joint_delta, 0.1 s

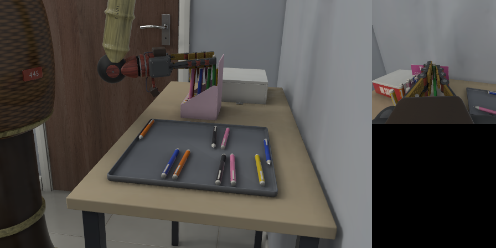R joints -29 48 60 82 -7 -104 1, 553 326 172, 81 58 6, 58 -81 -4, 9. Torso joints 421. Base. Camera 893 -656 347, -36 87 -34, 92 39 2

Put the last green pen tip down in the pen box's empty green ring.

R498523498481502506499491 B500500500
